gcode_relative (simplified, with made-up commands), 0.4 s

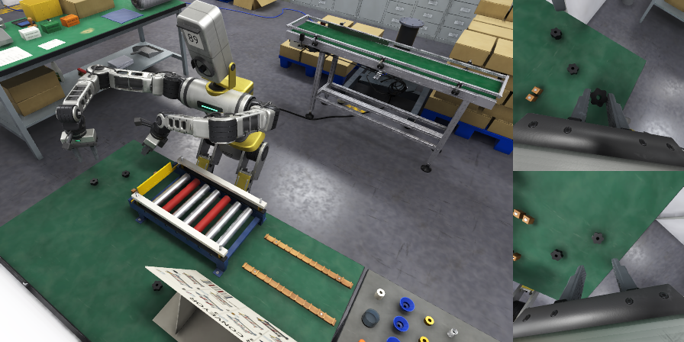R 457 -353 118, 0 -1 -100, 64 -77 0, 48. L 302 -198 107, 12 -55 -82, -98 -21 -1, 29. Base. Camera 1010 601 997, -65 -27 -71, -43 90 5

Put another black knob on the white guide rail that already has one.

T1 G91 G1 X17.3 Y0.6 Z-35.1 A0.3 B0.1 C16.8 S48.3
T2 G91 G1 X22.5 Y104.8 Z42.9 A-0.1 B0.0 C36.4 S0.0
